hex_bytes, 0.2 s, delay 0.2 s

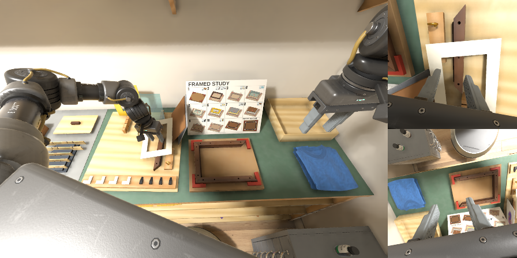R 296 302 243, 0 100 0, -100 0 -8, 50. L -182 657 450, 20 98 1, -95 19 26, 43. Base. Head 20 52. Camera 764, 0 79 62, 100 0 0

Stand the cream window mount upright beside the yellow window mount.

8008008008008008008A87689D18FF81A7AA6DE9BA800800800800800
